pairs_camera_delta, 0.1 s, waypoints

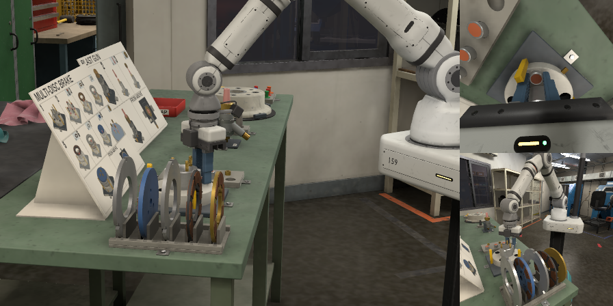R -62 53 1726, -2 97 26, 61 22 -76, 22. Base. Camera 545, 2 -97 -25

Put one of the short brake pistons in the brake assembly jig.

position x=+0 y=+0 z=+0 grip=+10 | base forward=+0 left=+0 turn_left=+0.1
